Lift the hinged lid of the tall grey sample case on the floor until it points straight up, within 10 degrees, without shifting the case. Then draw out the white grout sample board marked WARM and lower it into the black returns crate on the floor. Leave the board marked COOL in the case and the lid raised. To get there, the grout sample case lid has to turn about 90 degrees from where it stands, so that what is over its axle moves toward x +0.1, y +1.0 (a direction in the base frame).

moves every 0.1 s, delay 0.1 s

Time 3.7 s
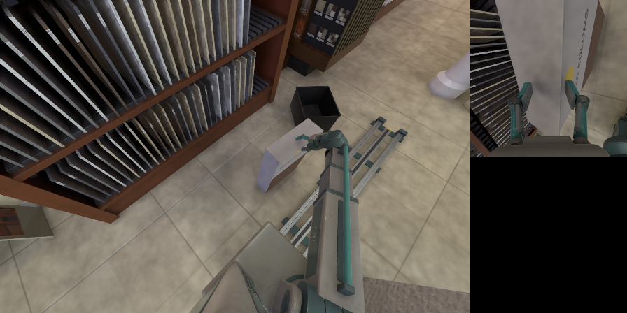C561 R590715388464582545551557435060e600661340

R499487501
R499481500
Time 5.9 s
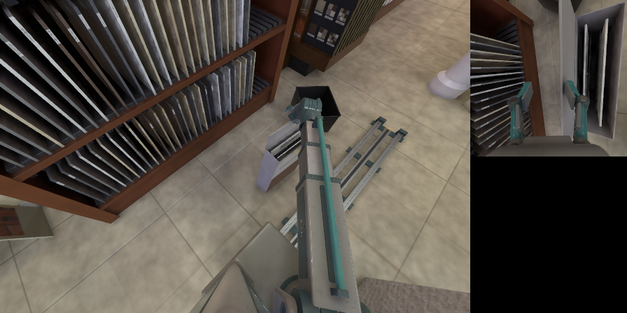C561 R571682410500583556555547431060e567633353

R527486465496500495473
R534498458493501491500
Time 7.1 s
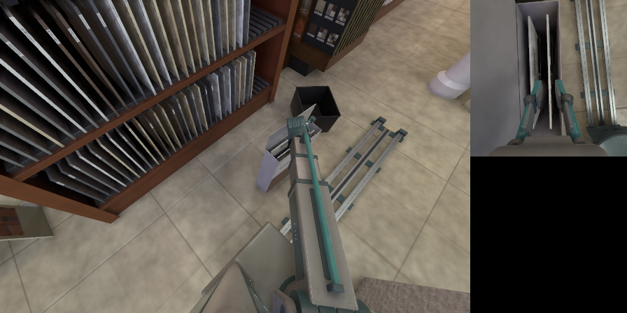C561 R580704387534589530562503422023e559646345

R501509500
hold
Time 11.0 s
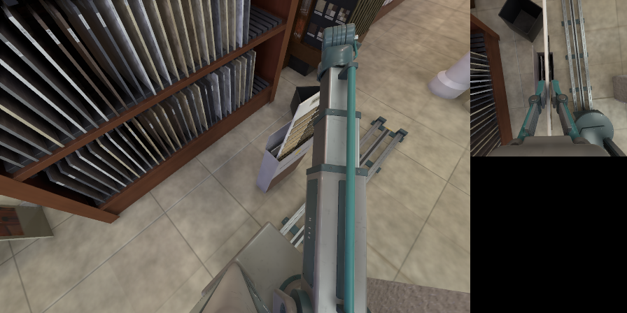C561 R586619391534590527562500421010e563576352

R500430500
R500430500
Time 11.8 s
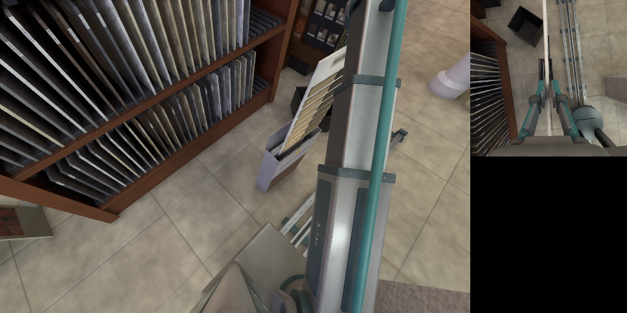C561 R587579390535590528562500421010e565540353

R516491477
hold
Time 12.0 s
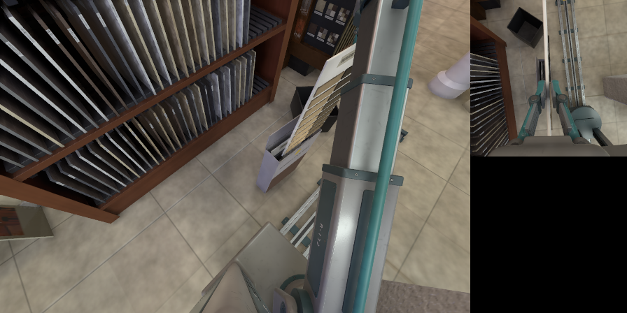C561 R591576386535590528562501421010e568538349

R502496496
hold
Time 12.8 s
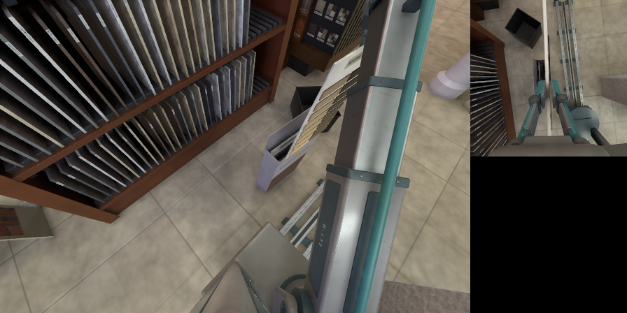C561 R593576383535589528562500421010e569538346

R501497500501500499500 B526500500
R500497499 B532500500
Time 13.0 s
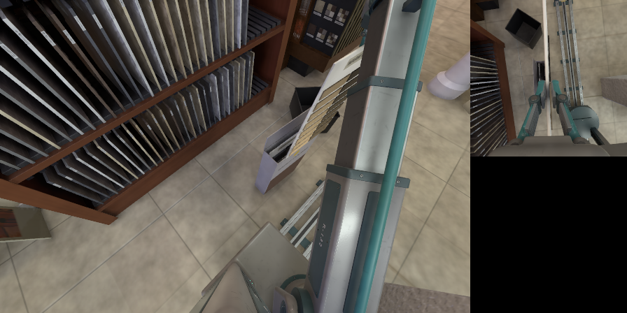C561 R593576383535590528562500421010e569538346

B538500500
B544500500
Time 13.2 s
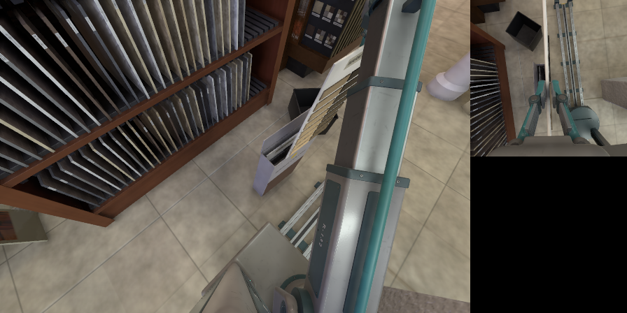C561 R593576383535589528562500421010e569538346

B550500500
B555500499
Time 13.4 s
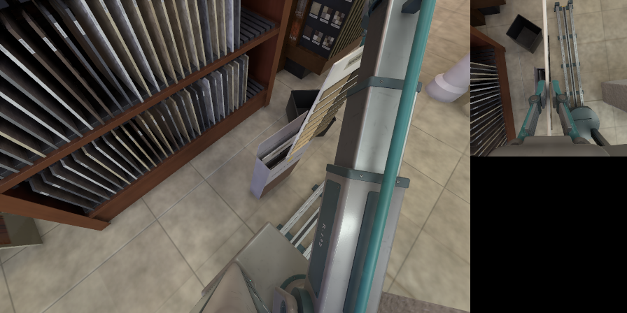C561 R593576383535589528562500421010e569538346

B559500499
B562500500
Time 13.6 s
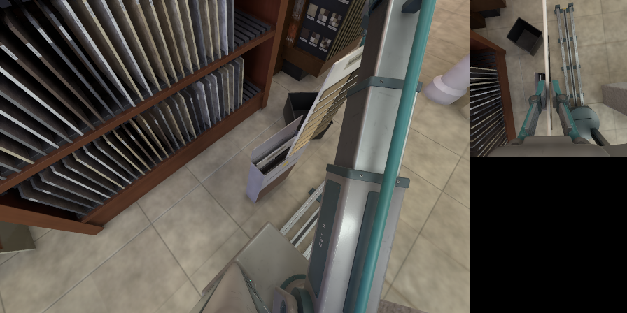C561 R593576383535589528562500421010e569538346

B565500500
B568500500
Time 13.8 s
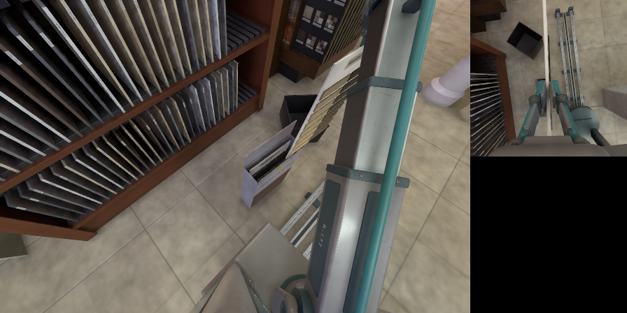C561 R593576383536589528562500421010e569538346

B571500500
B573500500
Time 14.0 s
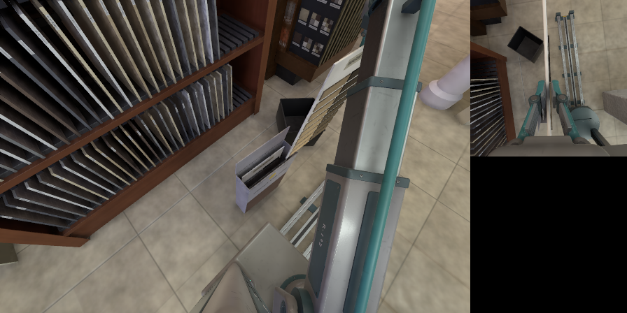C561 R593576383535589528562500421010e569538346

B574500499
B574500499
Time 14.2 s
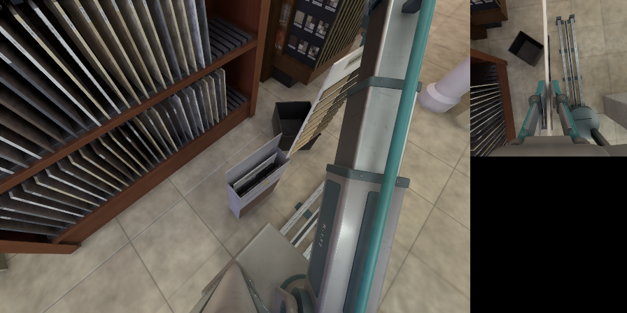C561 R593576383535589528562500421010e569538346

B574500500
B573500500
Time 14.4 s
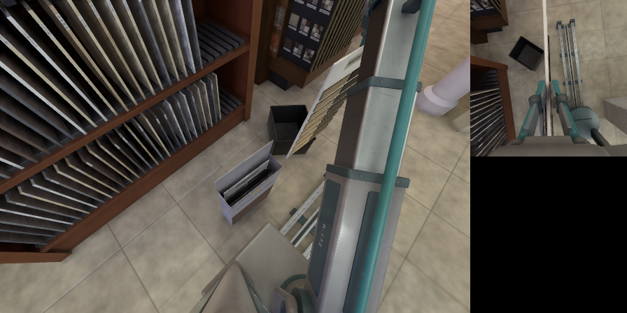C561 R593576383535589528562500421010e569538346

B572500500
B570500500
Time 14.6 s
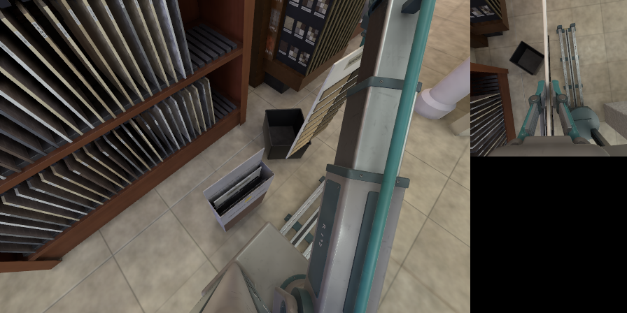C561 R593576383536589528562500421010e569538346

B567500500
B564500499
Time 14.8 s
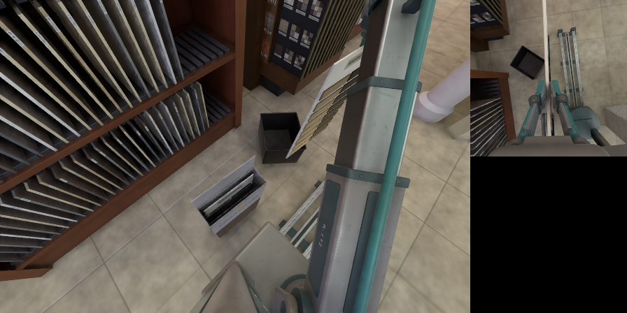C561 R593576383535589528562500421010e569538346

B560500499
B556500500
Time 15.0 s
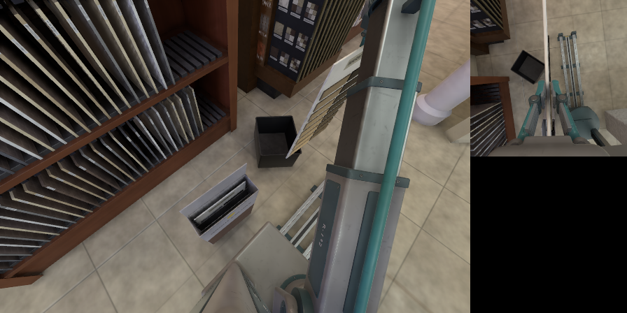C561 R593576383536589528562500421010e569538346

B552501500
B547501500
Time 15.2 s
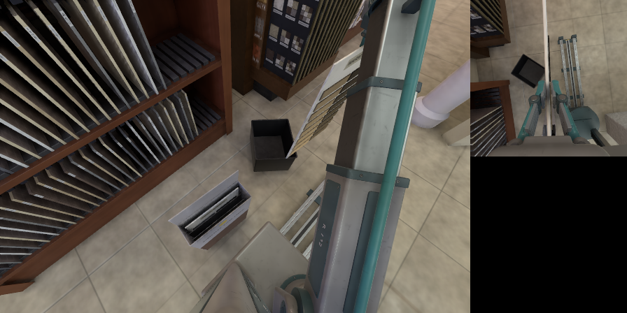C561 R593576383536589528562500421010e569538346

B541500500
B534500500
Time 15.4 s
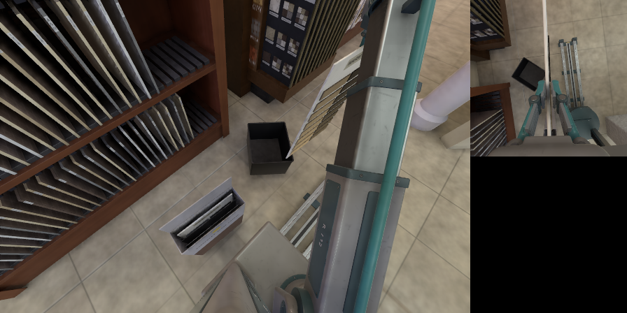C561 R593576383535589528562500421010e569538345

B528500500
B522500500
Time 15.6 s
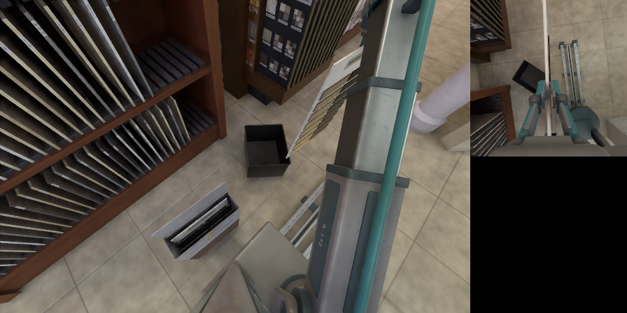C561 R593576383536589528562500421010e569538346

B516500500
B509500500
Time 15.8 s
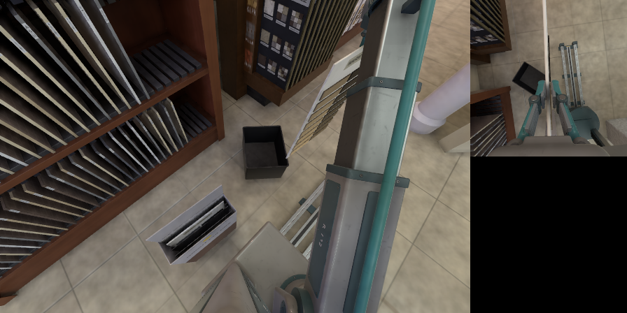C561 R593576383535589528562500421010e569538346

hold
hold
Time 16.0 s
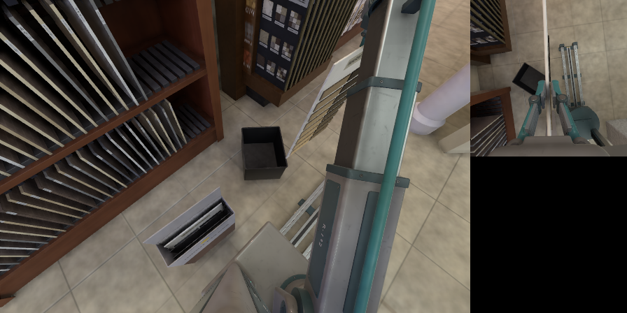C561 R593576383536589528562500421010e569538346

R492507506500496500500
R484518514500492500500
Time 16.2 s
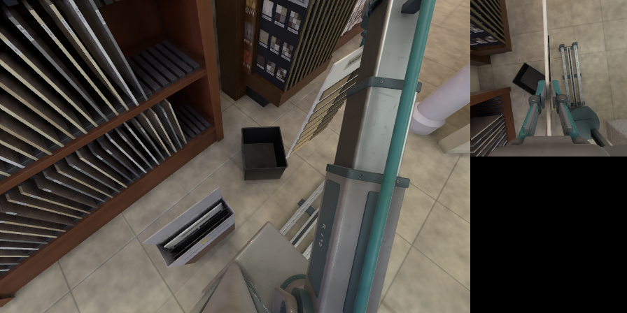C561 R593576383536589528562500421010e569538346

R475531523501487500500
R469538527501484501500
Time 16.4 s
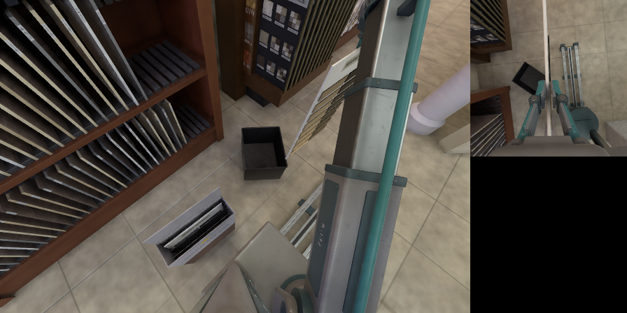C561 R591579385535589529565500424010e568541347

R466543530500482501500
R463546533499481501500
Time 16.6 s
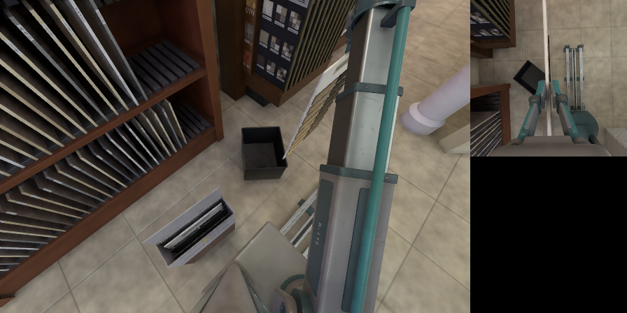C561 R587585389532589533571500430010e565547349

R463547534499481500500
R462547534500481500500
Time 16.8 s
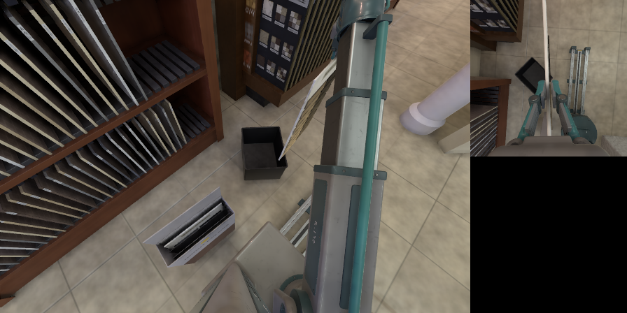C561 R581594395528589536578500438010e562554352

R462547533500481501500
R462547533500481501500
